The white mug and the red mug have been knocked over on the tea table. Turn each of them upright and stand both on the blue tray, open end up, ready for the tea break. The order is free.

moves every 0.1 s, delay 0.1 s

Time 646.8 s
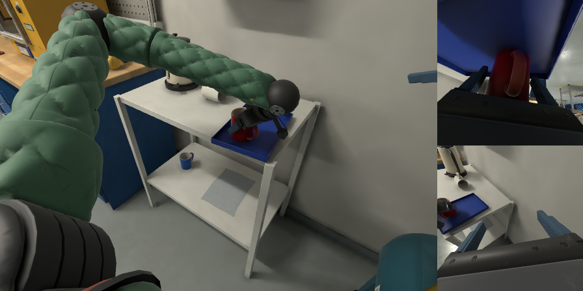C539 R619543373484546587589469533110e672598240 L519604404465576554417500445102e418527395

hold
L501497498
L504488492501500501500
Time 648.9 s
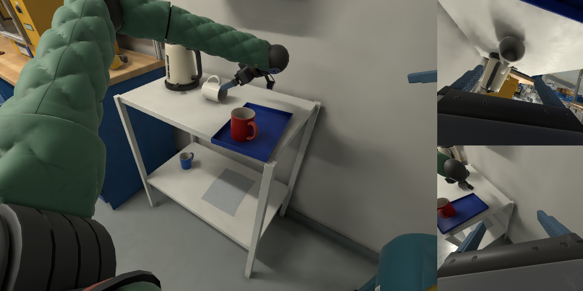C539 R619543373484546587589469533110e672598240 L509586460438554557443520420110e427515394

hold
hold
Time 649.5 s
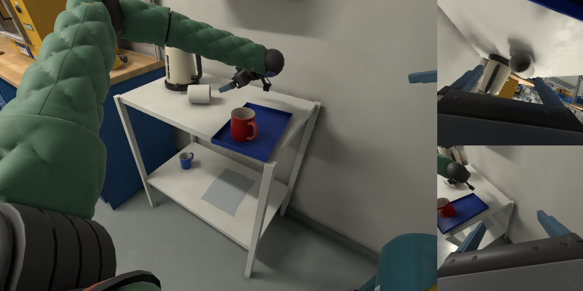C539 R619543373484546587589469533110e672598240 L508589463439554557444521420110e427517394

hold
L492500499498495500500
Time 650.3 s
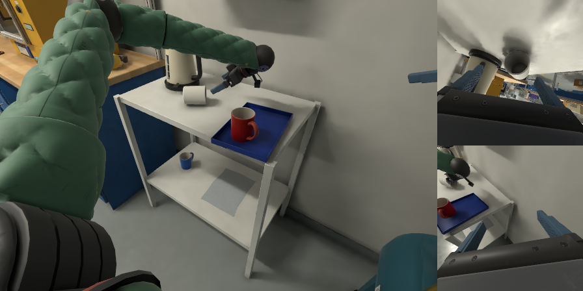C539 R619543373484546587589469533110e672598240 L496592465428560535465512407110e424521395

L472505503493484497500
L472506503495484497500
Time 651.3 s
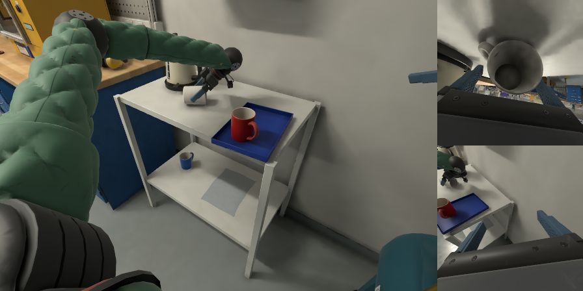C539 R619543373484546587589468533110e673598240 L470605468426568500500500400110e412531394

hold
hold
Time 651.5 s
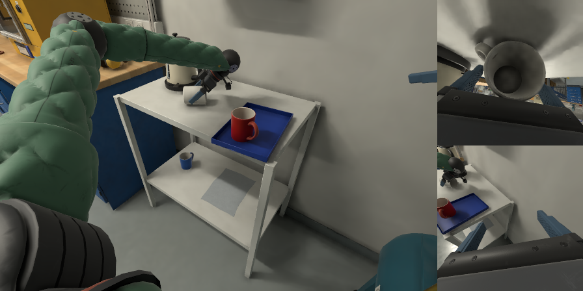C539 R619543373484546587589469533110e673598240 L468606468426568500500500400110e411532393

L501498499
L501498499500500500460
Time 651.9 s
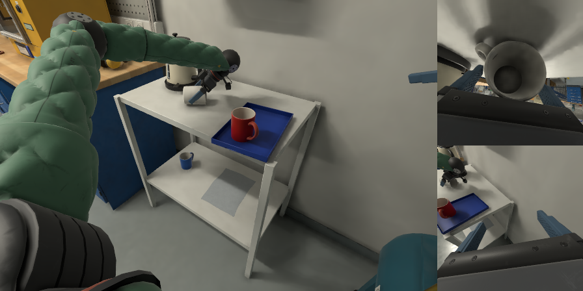C539 R619543373484546587589469533110e673598240 L468606468426568500500500400110e411532394

L500498498500500500460
L500498498500500500460
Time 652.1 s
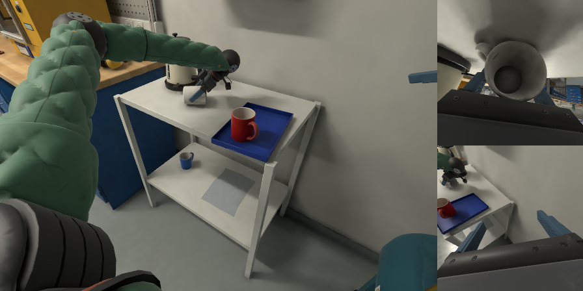C539 R619543373484546587589469533110e673598240 L468606468426568500500500400077e411532394

L500497498501500500490
L500495498501500500490
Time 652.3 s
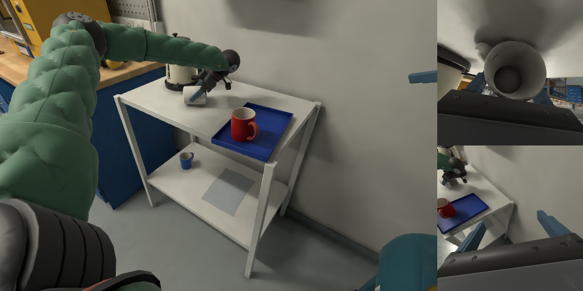C539 R619543373484546587589469533110e673598240 L468606468426568500500500400078e411532394

L502485498505498500490
L505473497510496500500
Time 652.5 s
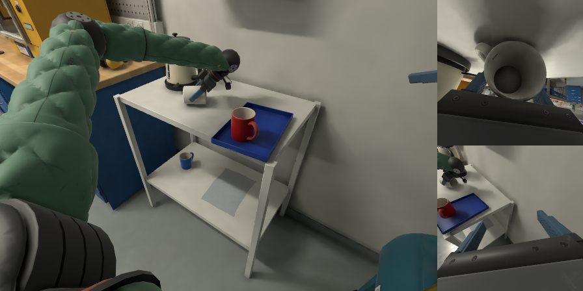C539 R619543373484546587589469533110e673598240 L468605468426568501500501400078e411532393

L509470495514495499500
L513473492516495498500
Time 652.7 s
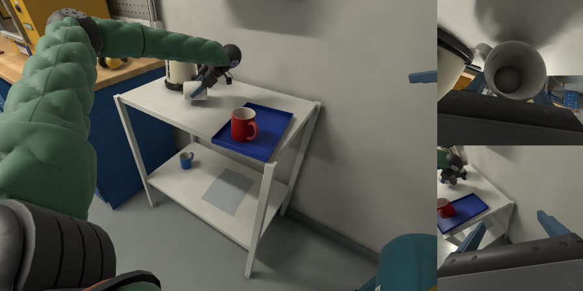C539 R619543373484546587589469533110e673598239 L469599467427568504504510401078e410530392

L517479491517494498500
L519484490517494498500
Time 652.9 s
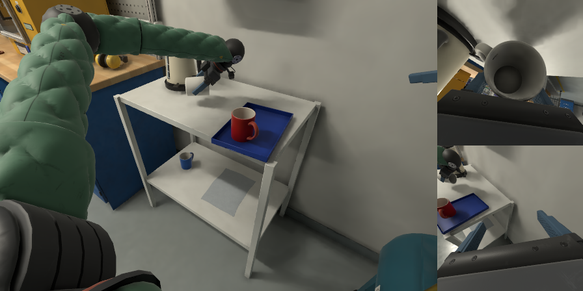C539 R619542373484546587589468533110e673598240 L473594466428568510508523403078e409528392

L520488490517494497500
L521490489517494496500
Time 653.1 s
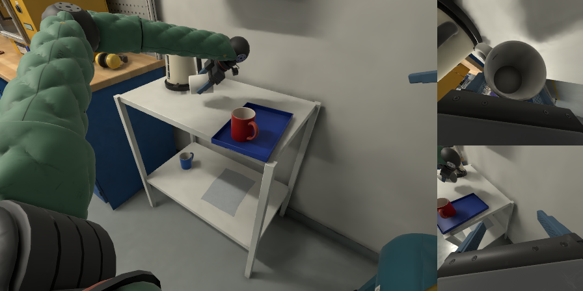C539 R619543373484546587589469533110e673598240 L477592464428568516513535407078e409527392

L522491487516494495500e515496504
L523492486516494495500
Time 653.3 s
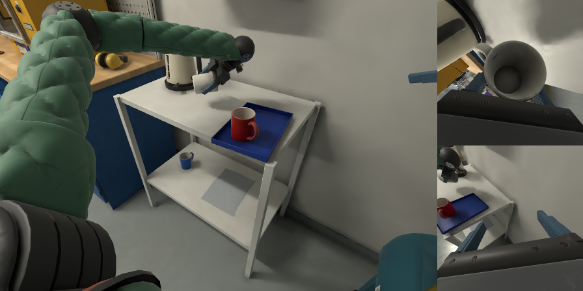C539 R619543373484546587589469533110e672598240 L482591462430568521519546413078e410526392

L524493486516493494500
L525495486516493493500
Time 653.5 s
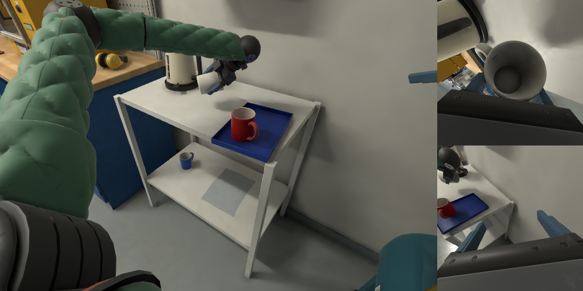C539 R619543373484546587589468533110e672598240 L487589459431568526525555420078e411525392

L526495486516494493500
L528495484516494492500
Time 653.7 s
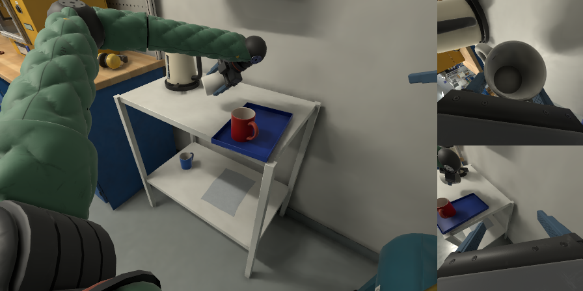C539 R619543373484546587589469533110e672598240 L492589456434568531532563429078e413525393

L529495484515494491500
L529496484514494491500
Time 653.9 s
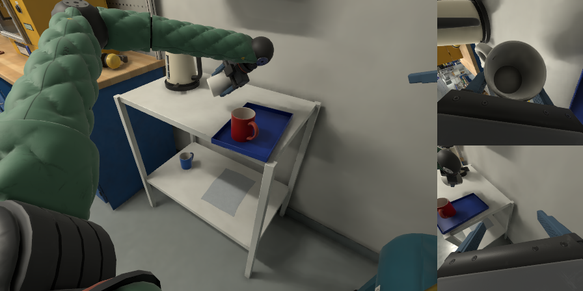C539 R619543373484546587589469533110e672598240 L498588453436568536539569439078e415525393

L530497483514494490500e520499505
L530498483514493489500e522498505
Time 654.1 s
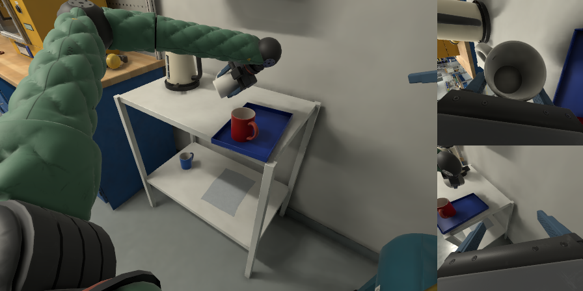C539 R619543373484546587589469533110e672598240 L505588450439569540547572448078e417525394

L531497482513493489500e525489503
L530498483512494489500e528489503
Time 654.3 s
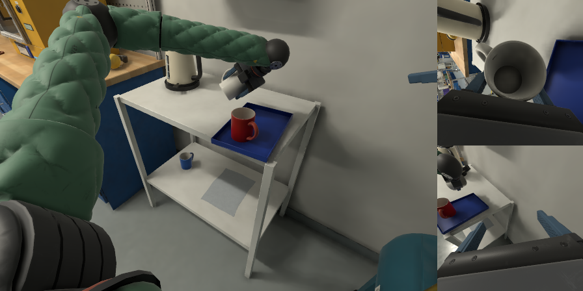C539 R619543373484546587589469533110e672598240 L512588447443569544556572459078e420524395

L530497483512494488500e525497504
L530498483512493487500e523503505
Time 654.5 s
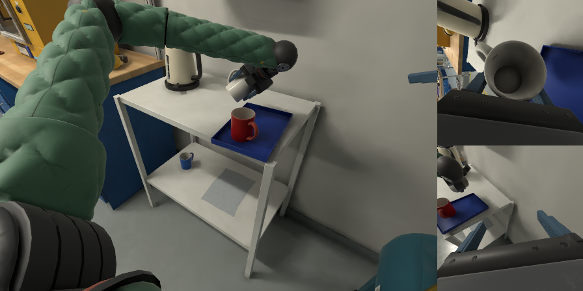C539 R619543373484546587589469533110e672598240 L518588443447570548563570468078e424521395

L528499484512493487500e522505505
L526501485511493487500e520506505
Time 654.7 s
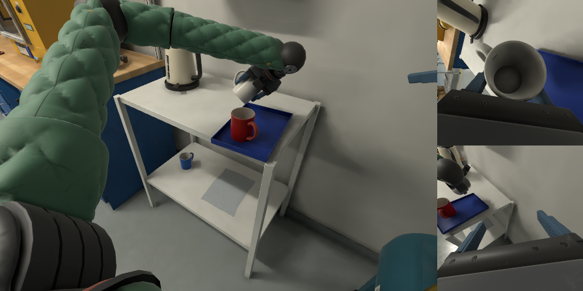C539 R619543373484546587589469533110e672598240 L525588440451570552572566478078e428521395

L524502486510493487500e518508505
L523501487510493486500e517507504
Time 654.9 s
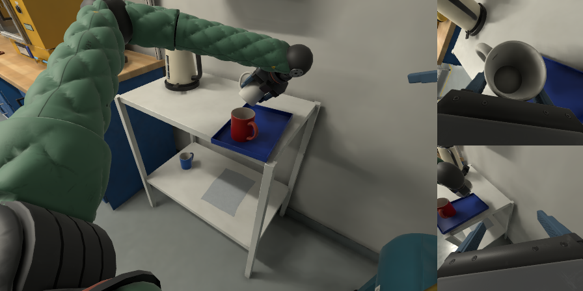C539 R619543373484546587589469533110e672598240 L530589437455571555579560487078e431522396

L521503488509493485500
L519505489508493485500
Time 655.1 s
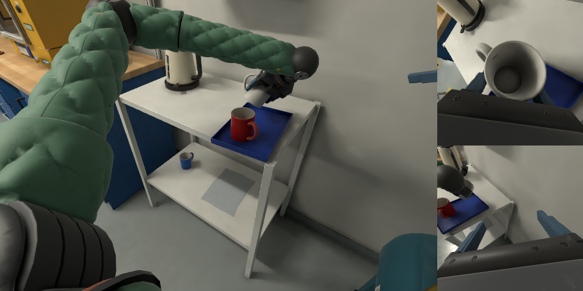C539 R619542373484546587589469533110e672598240 L535590435460571558586552496078e433523397

L516506491507493485500
L514507492507493485500
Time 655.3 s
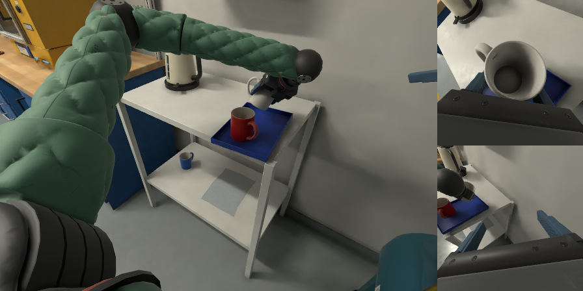C539 R619542373484546587589469533110e672598240 L539591433465572560591541504078e434525397

L511509493506493484500
L509509494506493484500
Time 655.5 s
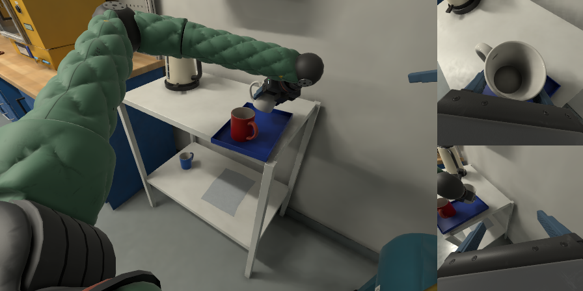C539 R619542373484546587589469533110e672598240 L542594431470573562595530511078e434527398

L508511495505493485500
L508513495504493486500
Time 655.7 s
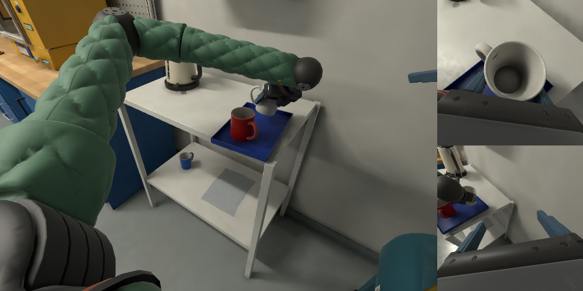C539 R619542373484546587589469533110e672598240 L544596431475573563597518517078e433530399

L506516496503494488500e503514503
L504516497502495490500e502514503
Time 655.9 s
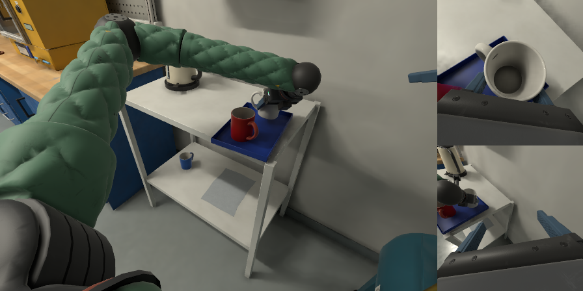C539 R619542373484546587589469533110e672598240 L546600430480574564597508522078e433533399

L502510498501497494500e505509502
Le504506502
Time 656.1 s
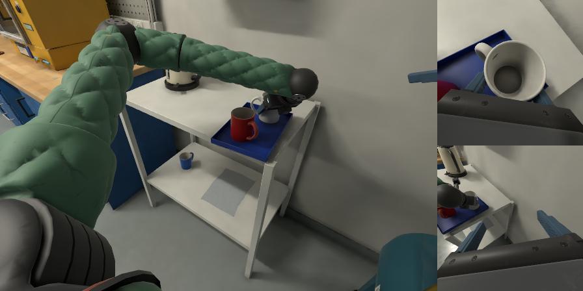C539 R619543373484546587589469533110e672598240 L546604430482575564597501526078e432536399

hold
hold
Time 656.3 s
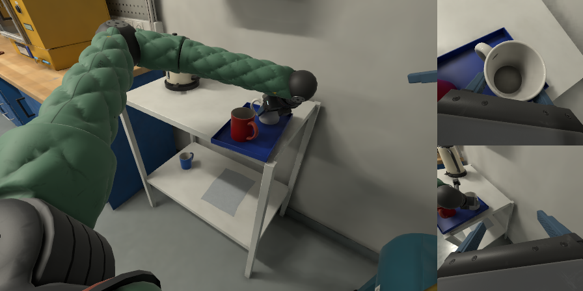C539 R619543373484546587589469533110e672598240 L547605430483575564597500526078e432537399

hold
L500500499
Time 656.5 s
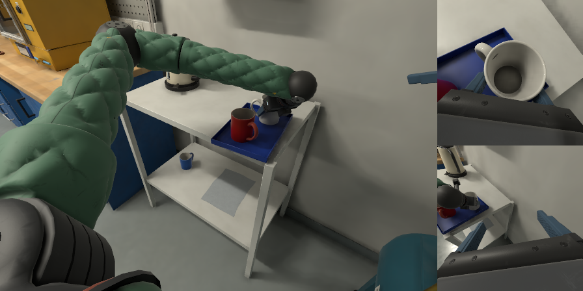C539 R619543373484546587589469533110e672598240 L547605430483575564597500526078e432537400

L500502499
L500503498
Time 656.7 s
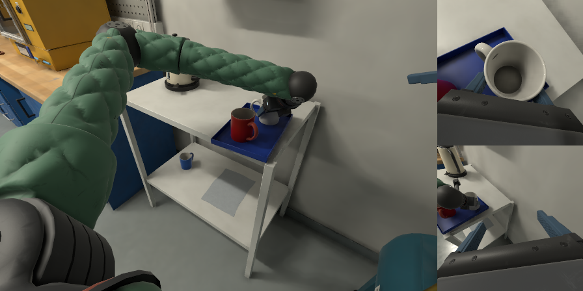C539 R619543373484546587589469533110e672598240 L547605430483575564597500526078e432537400

L500503498
L500503498
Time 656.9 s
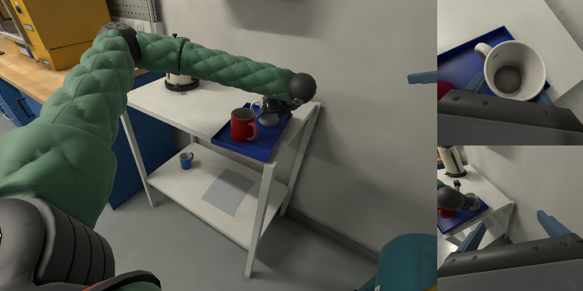C539 R619543373484546587589469533110e672598240 L547606430483575564597500526078e432538400

L500497499
hold
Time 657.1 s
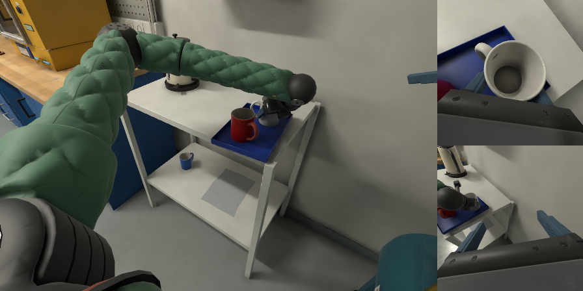C539 R619543373484546587589468533110e672598240 L547607430483574565597500526078e432538400

hold
hold
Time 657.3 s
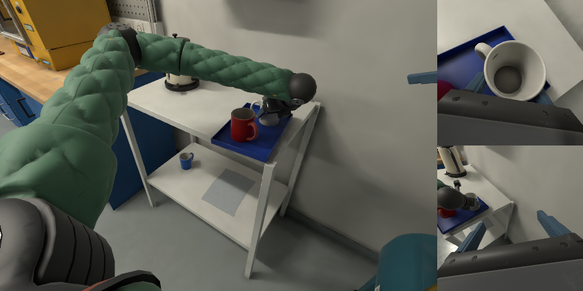C539 R619543373484546587589469533110e672598240 L547606430483575564597500526078e432538400

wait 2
L500498498500500500532
hold
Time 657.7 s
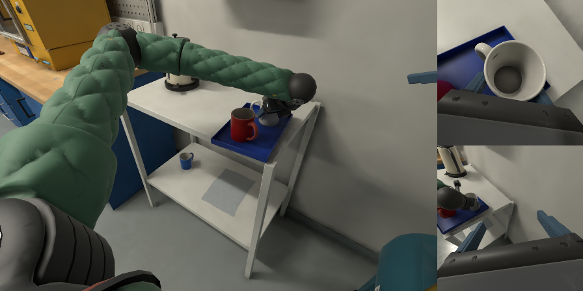C539 R619543373484546587589469533110e672598240 L547606430483575564597500526078e432538400

hold
hold
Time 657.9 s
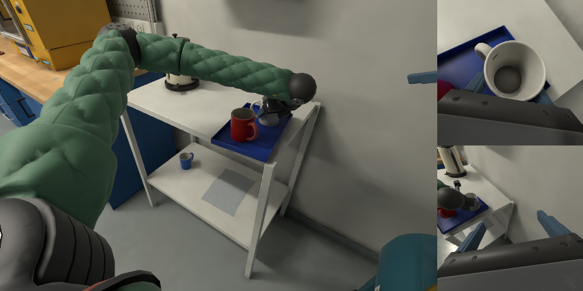C539 R619543373484546587589469533110e672598240 L547606430483575564597500526088e432538400

hold
hold
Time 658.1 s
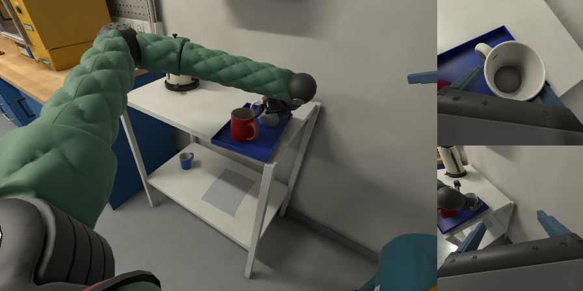C539 R619543373484546587589469533110e672598240 L547606430483575564597500526110e432538400

L500496497
L502487489501500500500
L503477480
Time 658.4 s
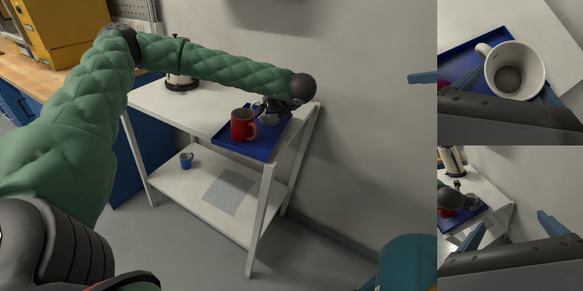C539 R619543373484546587589469533110e672598240 L547606429483575564597500526110e432538400

L504469472501500500500
L503466469502500501500e512485499
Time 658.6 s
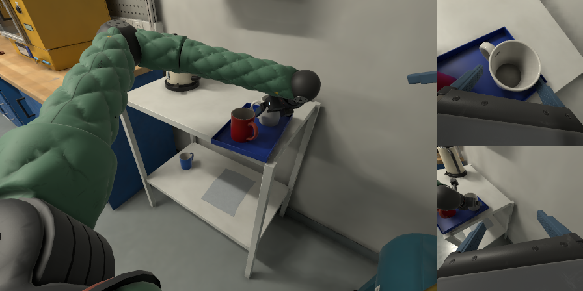C539 R619543373484546587589469533110e672598240 L547601425483574565597500526110e433536399

L502462464503500501500e512481498
L499463464503500501500e511479497
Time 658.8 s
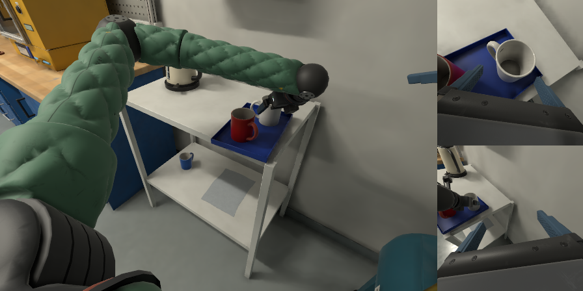C539 R619543373484546587589469533110e672598240 L548594419483573566597500525110e434532399

L496467466504500501500e511468494
L494471469504500501500e511458490
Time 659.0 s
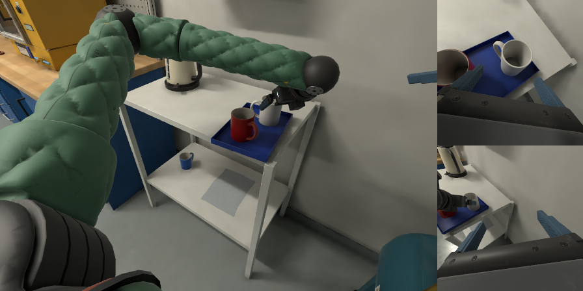C539 R619543373484546587589469533110e672598240 L548586411483572568597500525110e435527398

L492476474504499501500e510460489
L493483481503499501500e509471491
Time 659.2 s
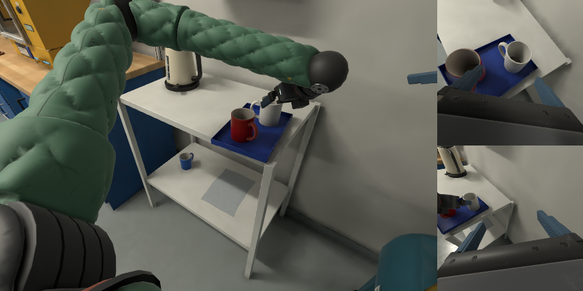C539 R619543373484546587589469533110e672598240 L547580404483569570597499525110e437518396

L496491490e507485495
L498497497500500501500
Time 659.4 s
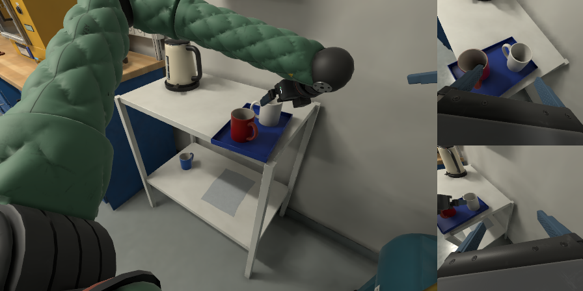C539 R619543373484546587589469533110e672598241 L545576400482567572597499525110e437509394

hold
hold
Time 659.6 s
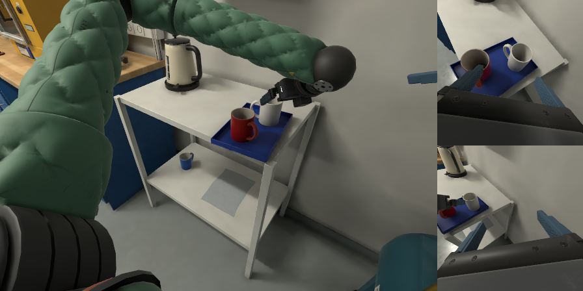C539 R619543373484546587589469533110e672598241 L545576400481567572597500525110e438509393

hold
hold
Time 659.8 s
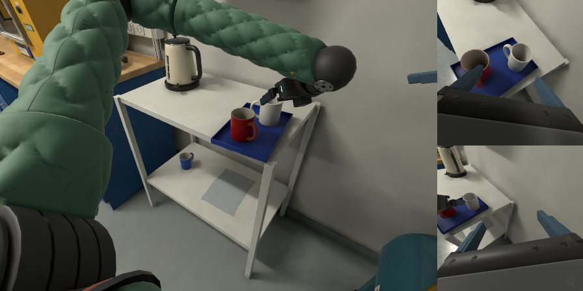C539 R619543373484546587589469533110e672598240 L545576400481567572597500525110e438509393

hold
L499499499
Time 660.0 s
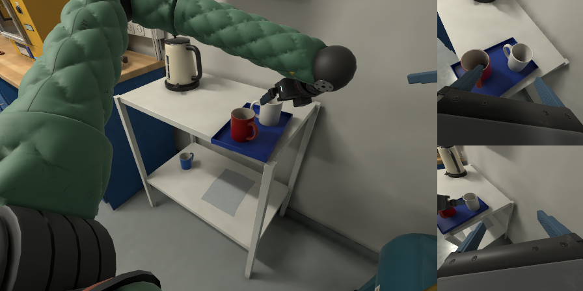C539 R619543373484546587589469533110e672598240 L545576400481567572597500525110e438509393

L499499499
hold
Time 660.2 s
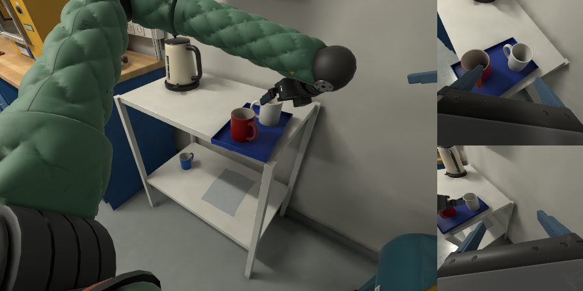C539 R619543373484546587589469533110e672598240 L545576400481567572597500525110e438509393

hold
hold
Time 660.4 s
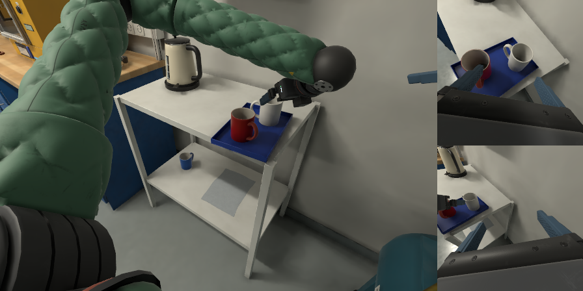C539 R619543373484546587589469533110e672598240 L545576400481567572597500525110e437509393

hold
hold
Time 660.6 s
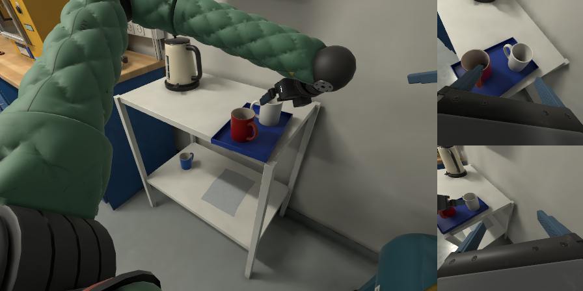C539 R619543373484546587589469533110e672598240 L545576400481567572597500525110e437509393

done
